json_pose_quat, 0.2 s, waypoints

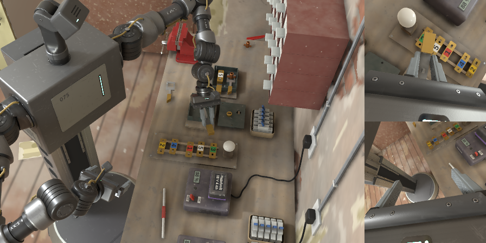R 354 -97 284, -30 69 -66, 94 32 -10, 110. L 357 395 113, 45 -30 -84, -56 -83 0, 24. Base. Camera 974 -463 1431, -41 47 -78, 74 67 1
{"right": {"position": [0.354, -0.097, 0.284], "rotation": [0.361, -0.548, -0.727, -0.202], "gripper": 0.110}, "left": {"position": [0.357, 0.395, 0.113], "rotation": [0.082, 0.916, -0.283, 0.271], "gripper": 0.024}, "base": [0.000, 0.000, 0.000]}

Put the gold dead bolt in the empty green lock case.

{"right": {"position": [0.354, -0.097, 0.283]}, "left": {"position": [0.308, 0.418, 0.112], "rotation": [0.104, 0.889, -0.360, 0.263], "gripper": 0.000}}
